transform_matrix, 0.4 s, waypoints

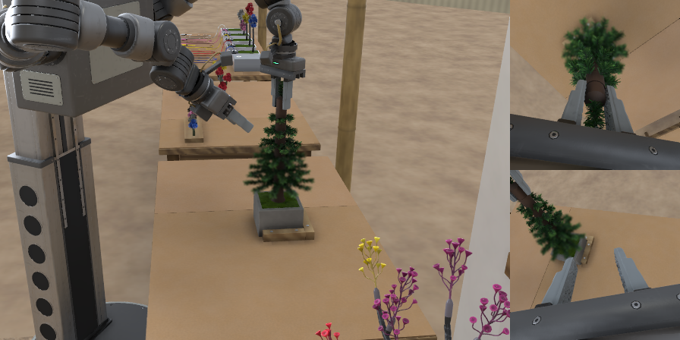R 505 -89 378, 43 61 -67, 82 -57 0, 50. L 505 160 352, 0 0 -100, -94 34 0, 24. Base. Camera 1038 -1239 808, -36 84 -39, 92 40 2
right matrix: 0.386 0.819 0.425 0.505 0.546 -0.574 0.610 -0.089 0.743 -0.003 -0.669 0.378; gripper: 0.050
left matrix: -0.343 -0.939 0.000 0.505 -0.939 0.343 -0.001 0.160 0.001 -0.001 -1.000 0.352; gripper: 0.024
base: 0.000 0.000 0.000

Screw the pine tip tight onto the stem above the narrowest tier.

right matrix: 0.385 0.819 0.425 0.507 0.543 -0.573 0.614 -0.088 0.746 -0.006 -0.666 0.377
left matrix: -0.915 -0.403 0.000 0.505 -0.403 0.915 -0.001 0.161 0.000 -0.001 -1.000 0.342; gripper: 0.018
